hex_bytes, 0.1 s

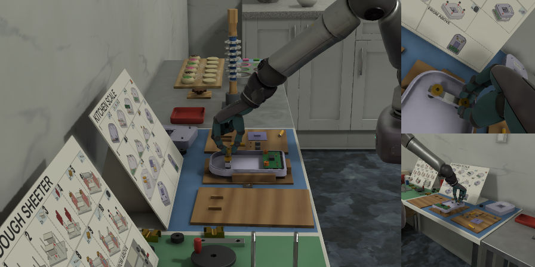R 61 582 1561, 0 100 0, -98 0 18, 10, tips 16 32 125, 24 57 126, 6 57 125, -10 42 58, -21 41 53. Base. Camera 641, -1 33 94, 100 2 0

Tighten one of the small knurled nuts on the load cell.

80280980180F7FA69DDE37FF7DC80280181D802800821801800800800800800800800800800
